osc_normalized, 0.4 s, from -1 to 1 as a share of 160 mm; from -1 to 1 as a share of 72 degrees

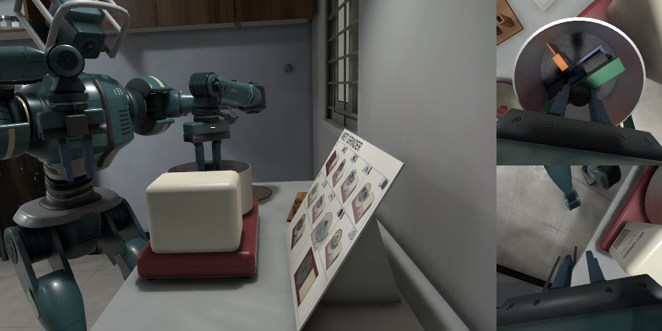R 324 -180 229, -1 1 -100, 26 97 1, 26. L 350 149 176, -2 0 -100, -24 -97 0, 35. Base. Camera 1026 -546 379, -61 77 -20, 79 61 -5

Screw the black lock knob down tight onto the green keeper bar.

[0.000, 0.000, 0.000, 0.000, 0.000, 0.000, 0.52, -0.001, -0.001, 0.000, 0.000, -0.001, -0.634, 0.62, 0.000, 0.000, 0.000]
